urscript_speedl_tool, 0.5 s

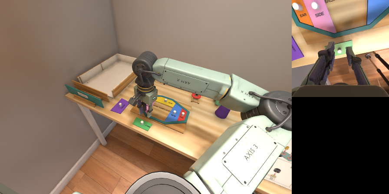R 0 430 345, 1 100 0, 75 0 -67, 28. Base. Camera 510, 0 69 72, 100 0 0

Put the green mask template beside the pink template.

speedl(in_tool([-0.038, -0.001, 0.018, -0.01, 0.01, -0.26]), a=5)
rq_move(196)
set_base([0.000, 0.000, 0.000])
